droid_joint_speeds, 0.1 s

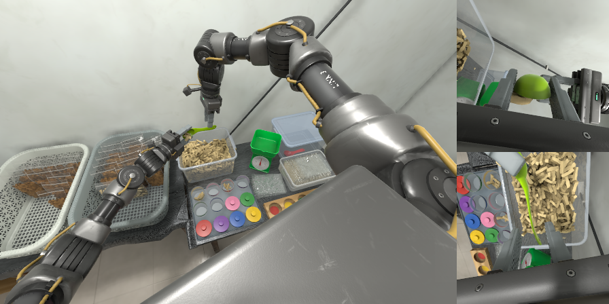R joints 97 24 -111 65 -71 23 -128, 634 -240 345, -4 18 -98, 99 -15 -6, 34. L joints 42 4 -56 68 -16 2 123, 644 -150 318, 47 -88 -10, 1 -11 99, 45. Torso joints 900. Base. Head -30 52. Camera 116 -38 839, 53 -31 -79, -50 -87 0

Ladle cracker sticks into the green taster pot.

[0.17, 0.31, 0.17, 0.22, 0.17, 0.21, -0.43, 0.69, -0.02, -0.04, 0.12, -0.04, -0.15, 0.00, 0.29, 0.64, 0.000, 0.000, 0.000, 0.00, 0.00, 0.00]
